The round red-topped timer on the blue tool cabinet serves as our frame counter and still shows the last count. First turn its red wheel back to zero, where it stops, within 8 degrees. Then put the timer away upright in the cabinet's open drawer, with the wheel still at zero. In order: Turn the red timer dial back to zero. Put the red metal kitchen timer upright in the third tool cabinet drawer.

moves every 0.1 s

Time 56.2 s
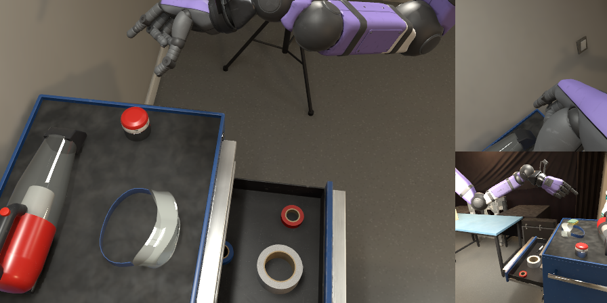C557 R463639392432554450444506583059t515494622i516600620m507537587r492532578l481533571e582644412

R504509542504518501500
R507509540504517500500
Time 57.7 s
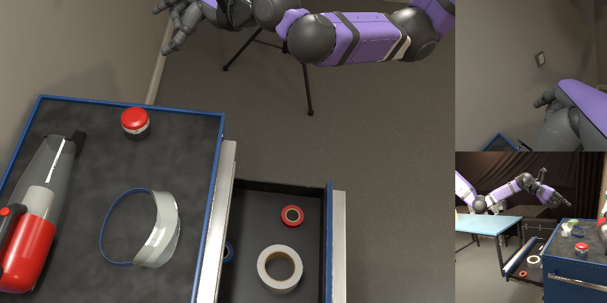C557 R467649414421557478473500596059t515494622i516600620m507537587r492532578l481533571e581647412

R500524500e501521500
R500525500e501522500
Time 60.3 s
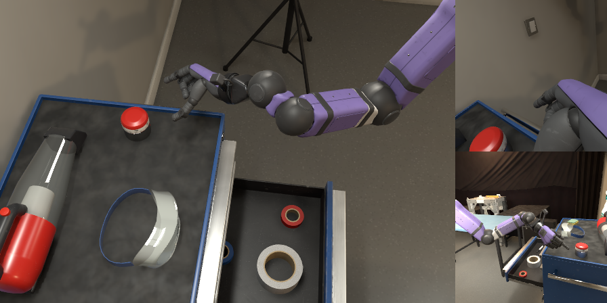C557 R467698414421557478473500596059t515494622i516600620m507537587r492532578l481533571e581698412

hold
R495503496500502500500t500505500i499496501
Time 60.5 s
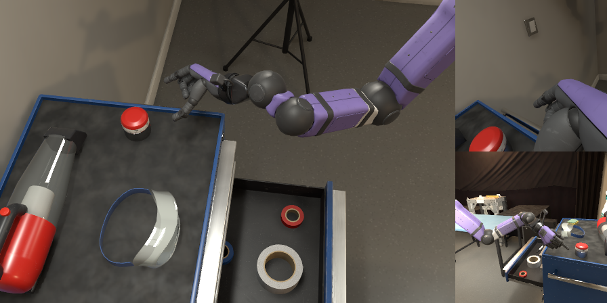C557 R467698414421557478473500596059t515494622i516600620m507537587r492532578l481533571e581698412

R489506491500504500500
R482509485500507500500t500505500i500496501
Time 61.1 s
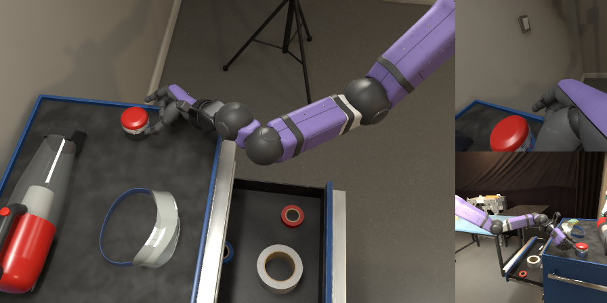C557 R452706407418557492490500599046t515503622i515593622m506536586r492531578l482532570e569685402

R481508495500506499500t500497500i500501500m500500501r499500500l500500501
R488507498500504499500t500497500
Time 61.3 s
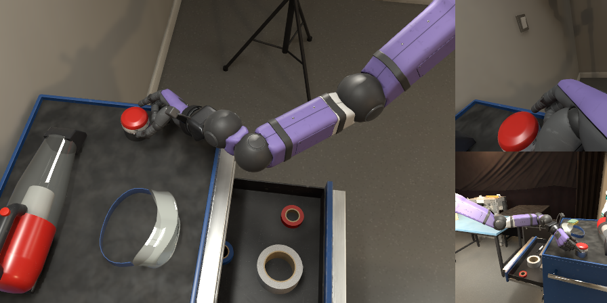C557 R449707406418557495494500600045t515504622i515592622m506536587r491531578l482532570e564678400

R492504500
hold
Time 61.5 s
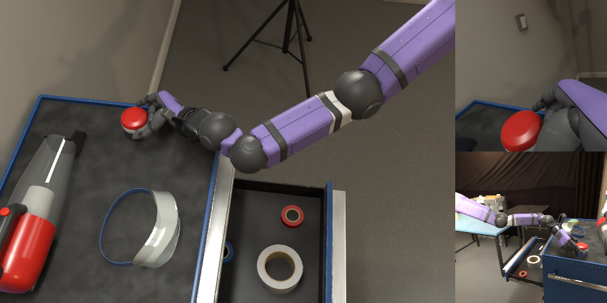C557 R448708406418557496495500600048t515502622i515593621m506536587r491531578l481532571e562675399

hold
hold
hold
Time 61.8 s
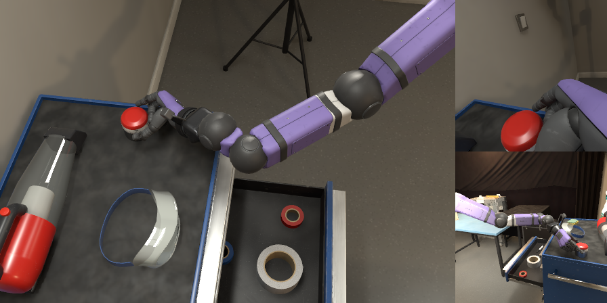C557 R448708406418557496494500600048t515501622i515593621m506536587r491531578l481532571e562675399

R499500500t500508499i500492501
R498498500t500512500i500488502
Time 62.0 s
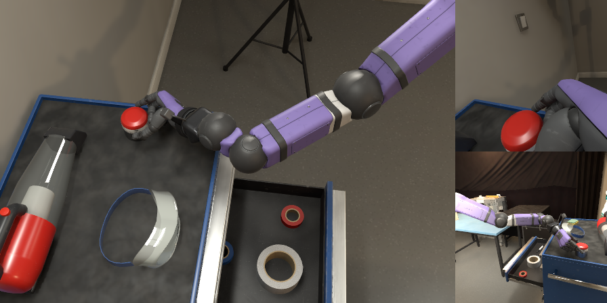C557 R447708406418557496494500600046t515503622i515591622m506536587r491531578l481532571e562675399

Rt500511500
Rt500508500i500489500
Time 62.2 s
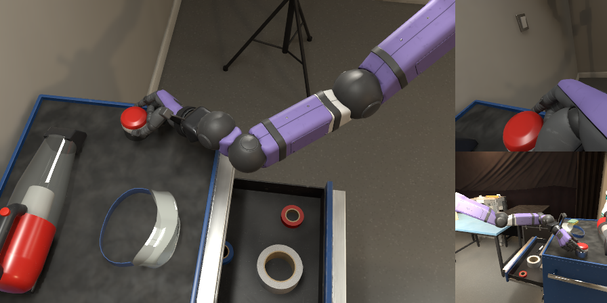C557 R447707406418557496494500600035t515510622i515584623m506536587r491531578l481532571e561674399

Rt500499500i500493500m500500499l501500500
R500502500500499500500t500512499i501482500m500499497r501499496l501500497
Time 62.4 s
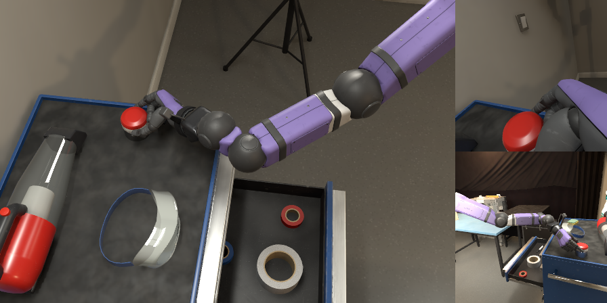C557 R447707406418557496494500600035t515508622i515581623m506536586r491531578l481532570e561674399

R500505500t502525496i503472497m500498496l502499496
R500508500500499500500t502530494i503470496m500498496r500499496
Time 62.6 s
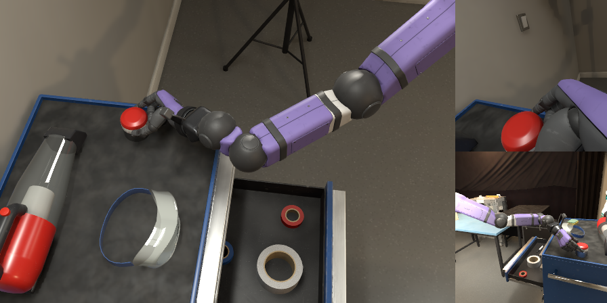C557 R447708406418557495494500600033t516509622i516580623m506535584r492530576l482532568e562675399

R500508500500497500500t501531493i503469494m500498496r500499496l502500496
R500507501500494499500t499531493m500498496r500499496l502500496
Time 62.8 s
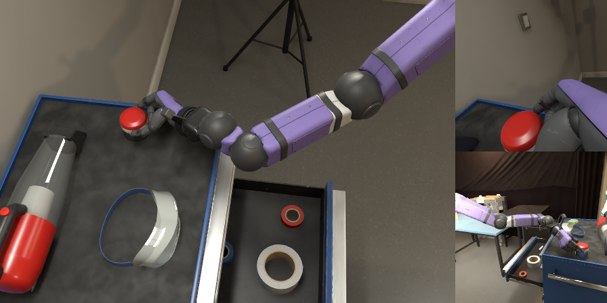C557 R447708406418556493491500600032t518510622i516580623m506533581r492530573l483531565e563677400

R500506503500489499500m500499496r500499496l501499496
R500505503500485499500t498529493m500499496r500499496l501499496
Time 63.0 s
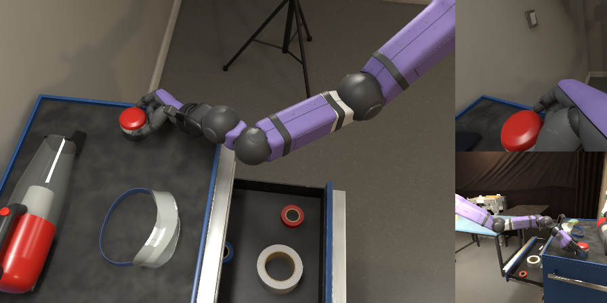C557 R447708406419557488485500599031t518511622i516580623m506533579r492529572l483531563e565681403

R500505504500482499500m500499496r500499496l500499496
R500505504500481499500m500499496r500499496
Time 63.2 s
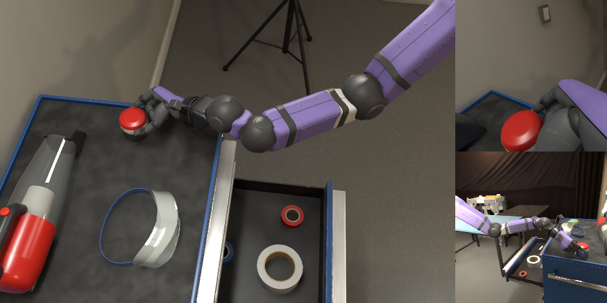C557 R446708406421557478473500596031t518511622i516581623m506532577r492529569l483530560e569688408

R500506504500481500500i502468494m501499496r500499496l500500498
R499505504501481500500
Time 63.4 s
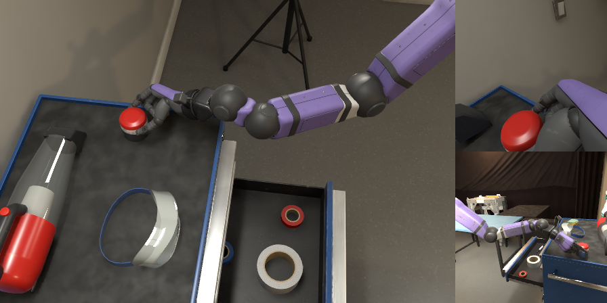C557 R446708406425557465457500590030t518511623i516581623m507531574r492528567l483530558e573693413

R499505504501481500500m500500497r500500497l501501499
R499506504500481499500
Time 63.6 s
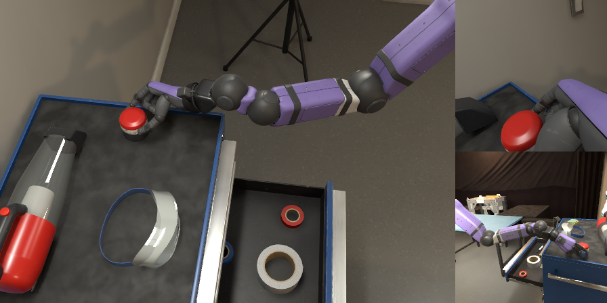C557 R446708407429557458448499586030t518511623i516580623m507531573r492528566l483530557e575697419

R499506503500481499500
R499506503500481499500t497529493m500501498r500501498
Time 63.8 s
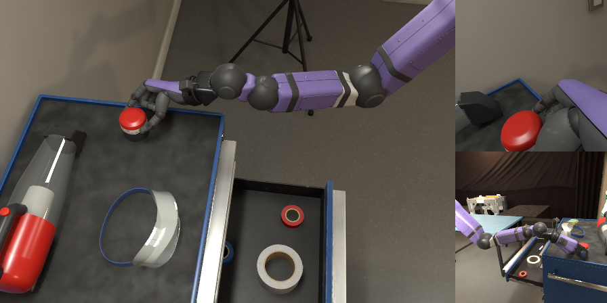C557 R446708407437557447435499576030t518511623i516580623m507532571r492528565l484531557e577699424

R500506503500481499500
R499506503500481499500
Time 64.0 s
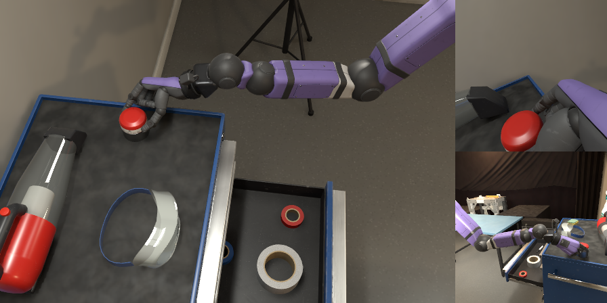C557 R446708407443557441427499569031t518511623i516580623m507532570r492528565l484531557e577699429

R499506502500481499500
R499506502500481499500
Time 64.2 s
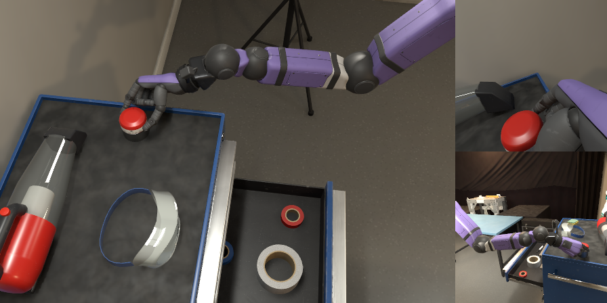C557 R445708407454557432417499556031t518511623i516580623m507532570r492529565l484531557e575698434

R499507502500481499500
R499507502501481499500
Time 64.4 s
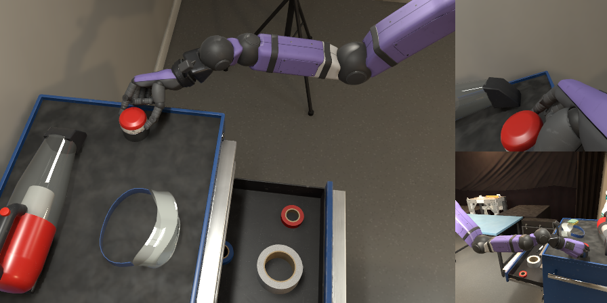C557 R445708407463557426410499544031t518511623i516580623m507532570r492529565l484531557e571695439

R499506502501481499500
R499506501500481499500t495529493r499500498
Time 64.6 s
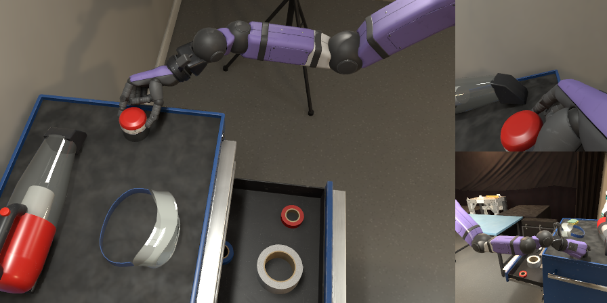C557 R445708407471557423406499535031t518511623i516580623m507532570r492529565l484531557e566691443

R499507501500481499500
R500506501501481499500
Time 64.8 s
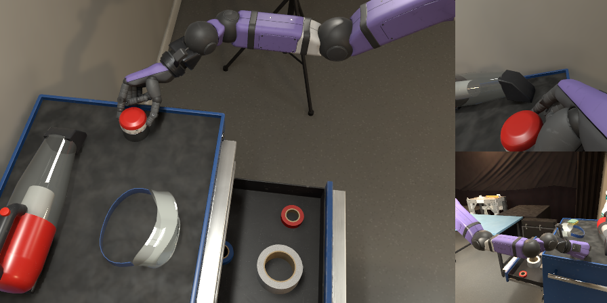C557 R444708407481557420403499522031t518510623i516580623m507532570r492528565l483531557e560684447

R501506501501485499500
R502506501500492499500
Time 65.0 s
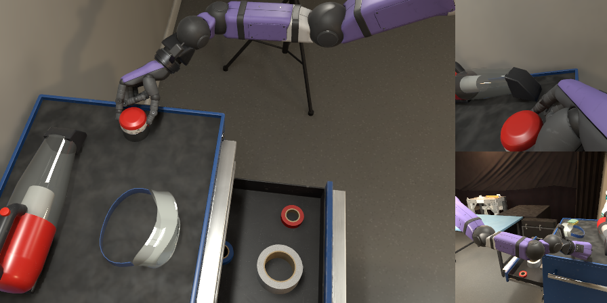C557 R444708407490557418401499511031t518511623i516580623m507532570r492528565l483531557e554677450

hold
Rt494530492i503468494
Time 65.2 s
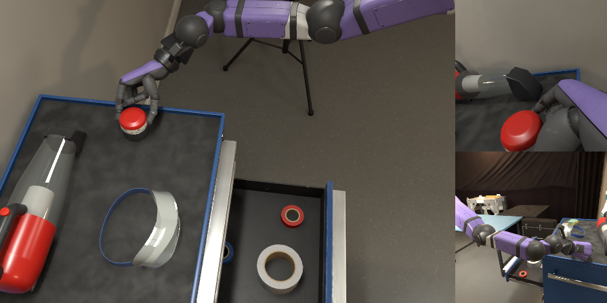C557 R444708407492557418400499509031t518511623i516580623m507532570r492528565l483531557e553675451

hold
R503505500t496515498i501483499r500500499
R503503500t500499500i499500500r501500500l501500500
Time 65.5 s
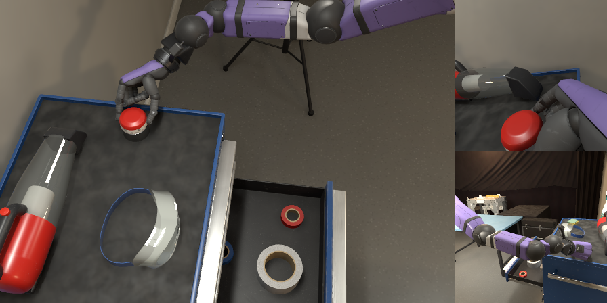C557 R444708407492557418400499509031t518511623i516581623m507532570r492528565l483531557e553675451

R503502500t500498500i499501500r499500500l499500500
R502501500501502499500t500497500i500501500r499500500l499500500
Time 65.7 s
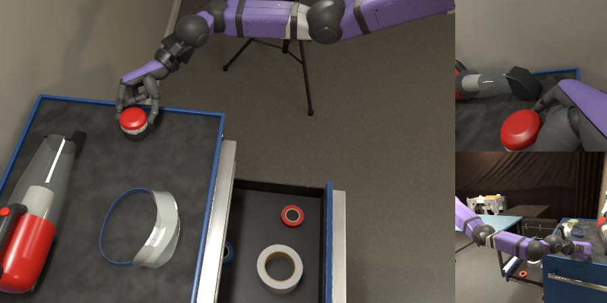C557 R445708407492557418400499509033t518510623i515584623m507532570r492528565l483531556e553675451

R501499500500507500500t500496500i500502500l500500501
R502498500500513500500t499493500i500507499m500500505r500500503l501500504
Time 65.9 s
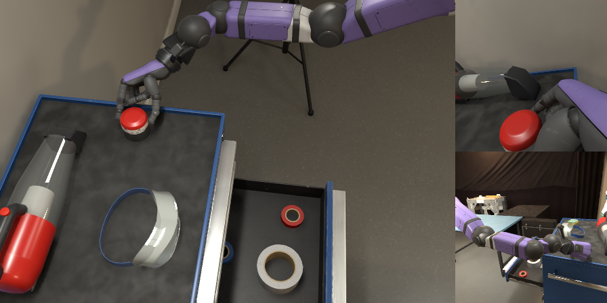C557 R445708408489557419401500513036t518508623i516584623m507532570r491528565l482531556e555678450

R504499500500517500500t498492499i500510498m500501510r500500505l500501505
R503498500500518500500t498496500i500507499m500502511r500502508l500501506
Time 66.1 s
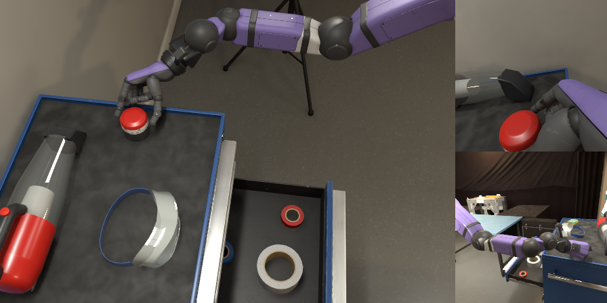C557 R445708408482558420402500522042t518504623i515588622m507532573r492528567l483531559e561686446

R503499499499518500500m500503509r500502506l500501509
R503499499499519501500t499501500m499503507r500502506l500501508
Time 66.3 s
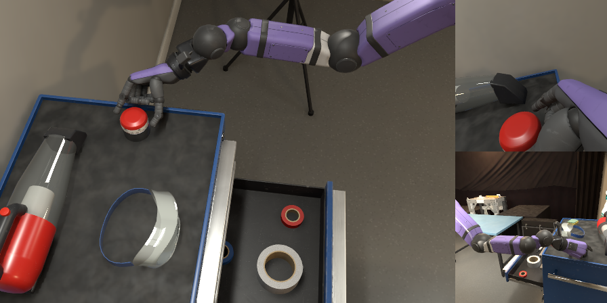C557 R445708408472558423406500534048t516501622i516593622m507534580r492529572l483532562e567692443

R504500498500519501500r500501503l500500505
R503500497500519500500m500501503r500501502l500500504
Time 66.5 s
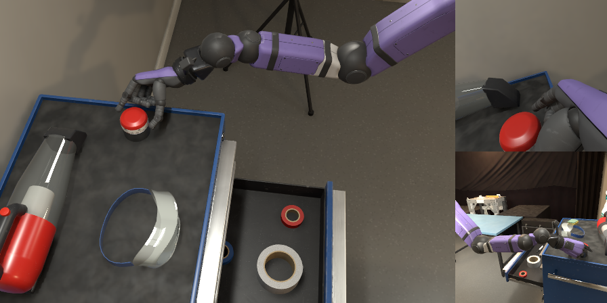C557 R446707408459557429413500550048t516502622i516593621m506536585r492531577l482532568e572696438

R503500497500519500500l500500502
R503500497500519500500m500500501l500501502
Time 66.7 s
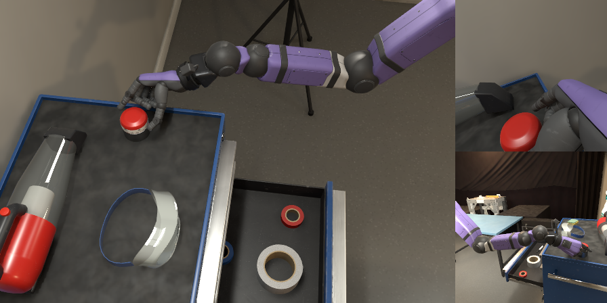C557 R446707408450557435421500561048t515502622i516593621m506536586r492531578l482532570e575699433

R503501497500519500500
R502501497500519500500
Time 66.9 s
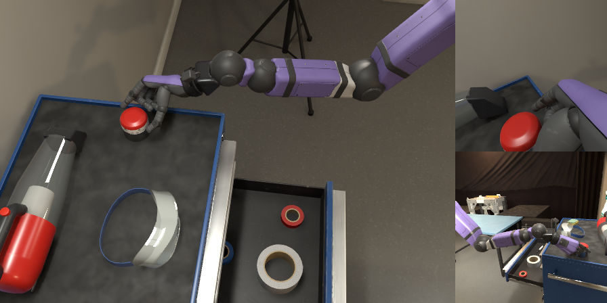C557 R447707408442557442430500571048t515502622i516593621m506536587r492532578l482532570e577699428

R502501496500519500500
R502501496501519500500
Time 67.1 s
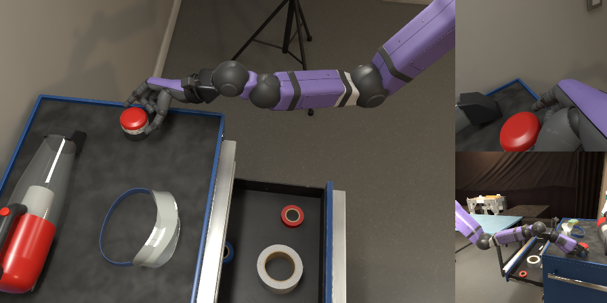C557 R447707407434557450440501580048t515502622i516593621m506536587r492532578l482532570e577699423

R501501495501519500500
R501501495501520500500
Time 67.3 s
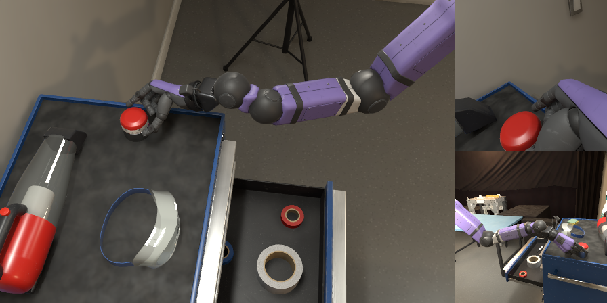C557 R447707407430557457448500586048t515502622i516593621m506536587r492532578l482532570e576696418

R500501496501520499500
R500501495501519499500
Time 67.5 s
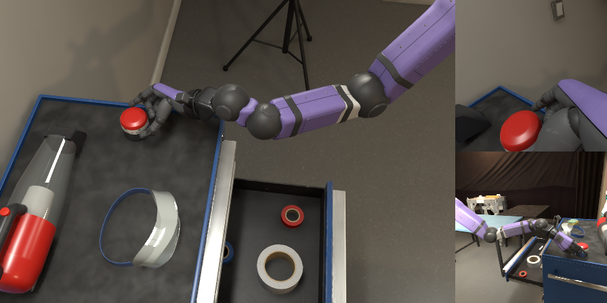C557 R447708406423557470464500593048t515502622i516593621m506536587r492532578l482532570e572692412

R499500495500519500500
R499501495500519500500
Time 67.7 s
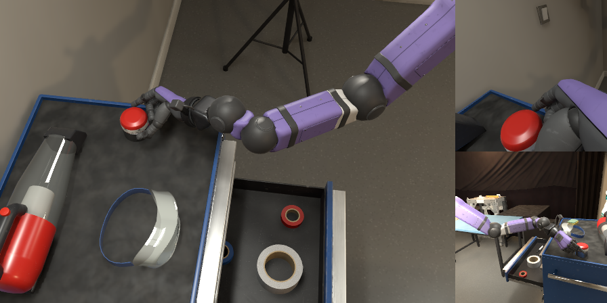C557 R447708406420557481477500597048t515502622i516593621m506536587r492532578l482532570e568686406

R499500497501515499500
R499499499501508499500
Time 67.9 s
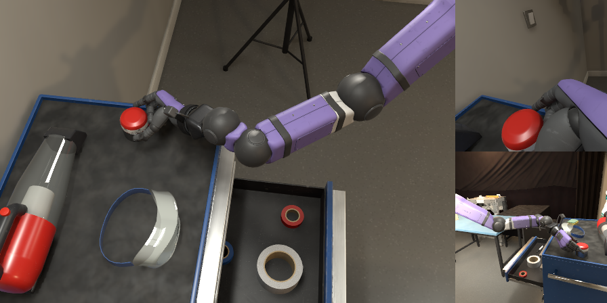C557 R447708405418557489487500599048t515502622i516593621m506536587r492532578l482532570e564679401

hold
hold
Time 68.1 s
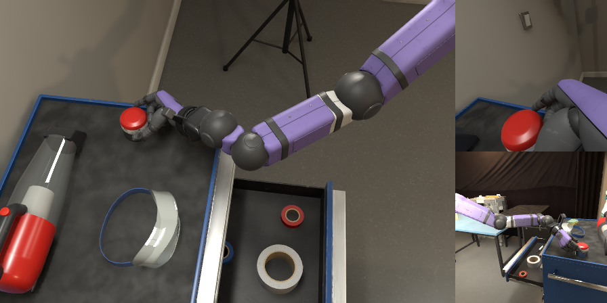C557 R447708406418557493491500600048t515502622i516593621m506536587r492532578l482532570e563677400

hold
hold
Rt500504500i500496501
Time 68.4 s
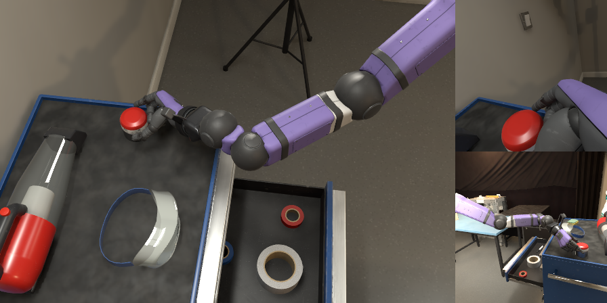C557 R447708406418557493491500600048t515502622i516593621m506536587r492532578l482532570e563677400

R499498501t499511500i499488502
R498497502t499511500
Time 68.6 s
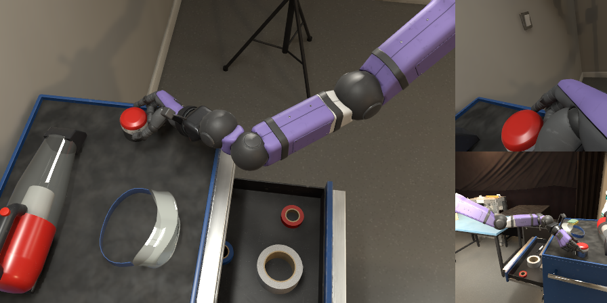C557 R447708406418557492491500600041t515506622i515588622m506536587r492532578l482532570e563677400

R498498502500499500500t500509500i500488501
Rt500495500i501500500
